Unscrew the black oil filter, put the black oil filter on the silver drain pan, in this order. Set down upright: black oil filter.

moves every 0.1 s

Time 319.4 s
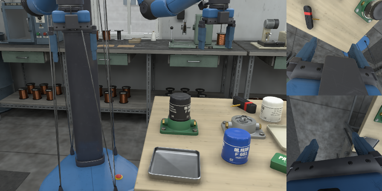C519 R451537433500600500597500523094e405498496 L563537480500600500403500477094e509503533

hold
B501499503
B503497510
L500500500 B507495521
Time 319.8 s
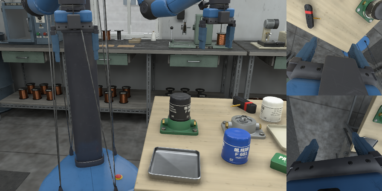C519 R453537433500600500597500525094e406498495 L564537482500600500403500475094e509503534

B510492531
B513490541
B516488550
B519486558
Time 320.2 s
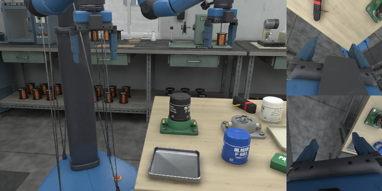C519 R468537431500600500592500538094e412498487 L572537494500600500408500462094e510503538

B521484564
B523483570
B525483574
B526482577
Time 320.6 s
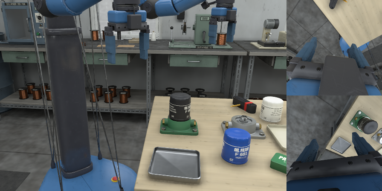C519 R492537431500600500582500557094e425498474 L579537516500600500418500443094e510503544

B526482579
B526481579
B525482577
B524482574
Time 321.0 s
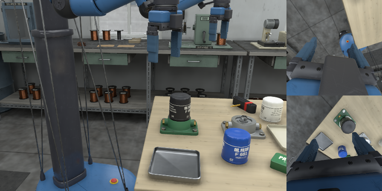C519 R518537438500600500566500575094e442498463 L582537541500600500434500425094e508503552

B523484570
B521485564
B519486558
B516487550
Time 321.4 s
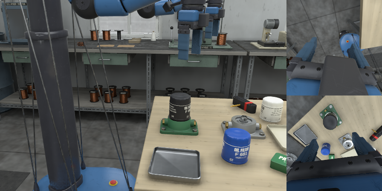C519 R537537447500600500551500586094e458498458 L581537560500600500450500414094e505503558

B513490541
B510493531
B507495521
B503497511
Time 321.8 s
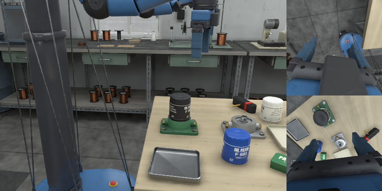C519 R545537453500600500543500590094e467498457 L579537569500600500457500410094e503503560

hold
hold
hold
hold
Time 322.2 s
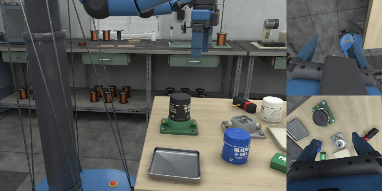C519 R544537453500600500543500590094e467498457 L578537570500600500457500410094e503503561

hold
R500501500500503500500
R498505499500521500500
R495510498500539500500
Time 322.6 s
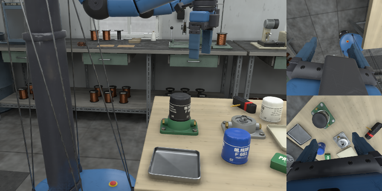C519 R544539453500600500561500579094e467498456 L578537569500600500457500410094e503503561

R493515496500547500500
R491518495500549500500
R490520495500549500500
R490521495500549500500
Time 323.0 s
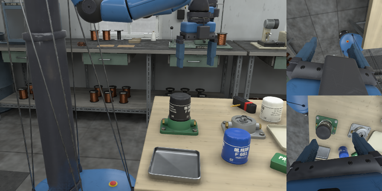C519 R540547451500600500599500517094e462501456 L578537569500600500457500410094e503503561

R490520495500549500500
R489519495500549500500
R489519494500549500500
R487519494500549500500
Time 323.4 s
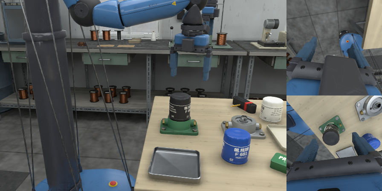C519 R535556448500600501584501445094e457503455 L578537569500600500457500410094e503503561

R487517493499548500500
R486516493499548500500
R488513494500549500500
R491509496500546500500
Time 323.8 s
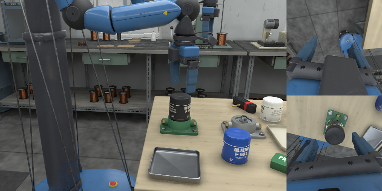C519 R530562445500600500525501403094e451506455 L578537569500600500457500410094e503503561

R496504497500528500500
R498501499500509500500
hold
hold
hold
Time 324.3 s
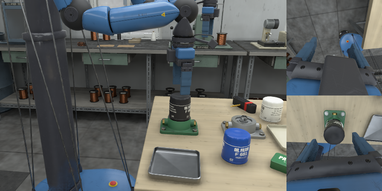C519 R529563445500600500509500400094e450506455 L578537569500600500457500410094e503503561

hold
R500509500
R501521501
R501531501
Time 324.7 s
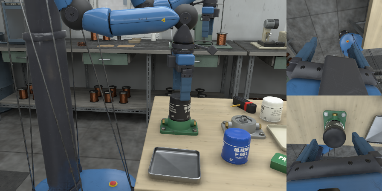C519 R529569445499600500509500400094e450506455 L578537569500600500457500410094e503503561

R500535500500500499460
R499528500500500499460
R499517500500500500460
R500507500
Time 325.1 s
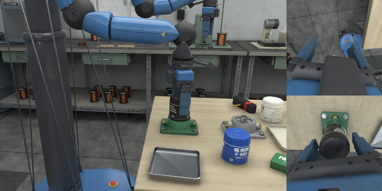C519 R529580445499600501509501400092e451506455 L578537569500600500457500410094e503503561

hold
R500499500500500499465
hold
hold
hold
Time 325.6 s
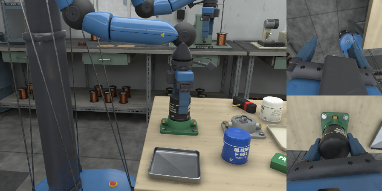C519 R529580445500600501509500400069e451506455 L578537569500600500457500410094e503503561

R500499500500477500500
R500499500500454500500
R500499500500443500500
R500499500500441500500
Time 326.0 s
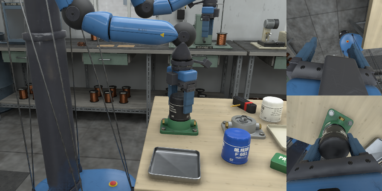C519 R529580445500600501557501418069e451506455 L578537569500600500457500410094e503503561

R500500500499441500500
R500500500500441500500
R501500500500441500500
R501500500500440500500
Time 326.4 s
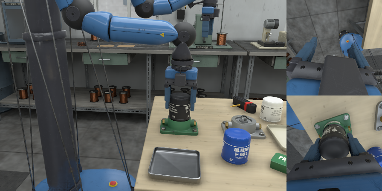C519 R529580445500600500599500487069e451506455 L578537569500600500457500410094e503503561

R500499500500440500500
R500499501500441501500
R500499501500440500500
R501499501500441500500
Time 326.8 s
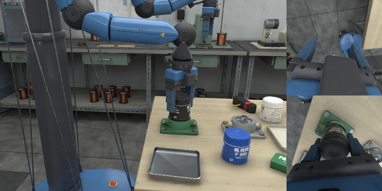C519 R529580445500600500576500566069e451506455 L578537569500600500457500410094e503503561

R501499500500442500500
R501499500500443500500
R501499500500444500500
R501499500500445500500
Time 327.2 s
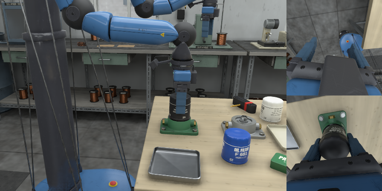C519 R529580445500600500499500600069e451506455 L578537569500600500457500410094e503503561

R501499501500445500500
R501499501500445500500
R501499500500445500500
R501499500500445500500
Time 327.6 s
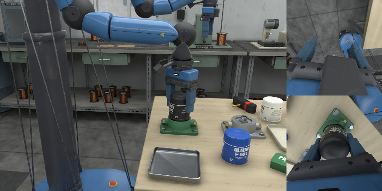C519 R529580445500600500425500566069e451506455 L578537569500600500457500410094e503503561

R501499500500445500500
R501499500500445500500
R501499500500445500500
R501499501500445500500
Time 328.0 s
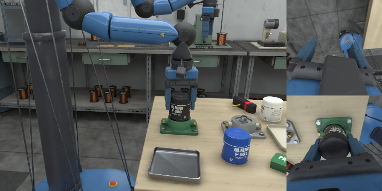C519 R529580445500600500401500489069e451506455 L578537569500600500457500410094e503503561

R501499501500445500500
R501499500500445500500
R501499500500445500500
R501499500500449500500
